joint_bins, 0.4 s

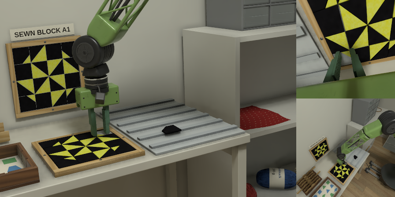R joints -8 52 88 0 40 -139, 959 120 17, 1 0 -100, 56 83 1, 26. Torso joints 607. Base. Camera 241 1071 442, 49 -83 -27, -87 -49 -5

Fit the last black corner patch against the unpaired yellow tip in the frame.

129 122 132 128 130 143 139 128 128 128 128
